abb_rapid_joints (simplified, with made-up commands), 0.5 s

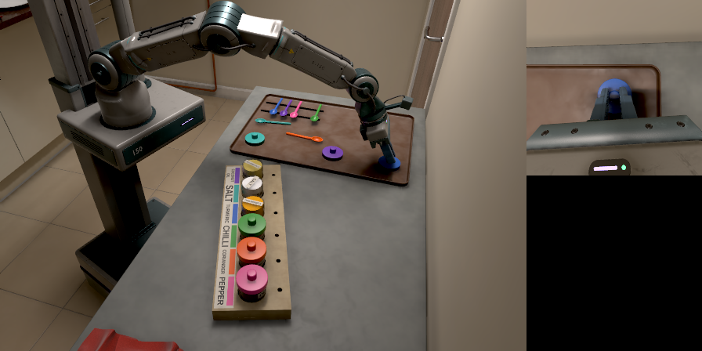R joints -11 62 25 60 -35 35 19, 776 304 36, 44 19 -88, 40 -92 0, 16. Torso joints 504. Base. Camera 1032 -592 679, -47 61 -63, 80 60 -1
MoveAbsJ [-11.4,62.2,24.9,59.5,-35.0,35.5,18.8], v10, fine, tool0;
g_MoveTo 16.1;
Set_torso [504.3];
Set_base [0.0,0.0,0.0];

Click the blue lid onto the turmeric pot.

MoveAbsJ [1.7,49.3,29.5,79.3,-32.4,29.9,11.7], v300, fine, tool0;
g_MoveTo 0.2;
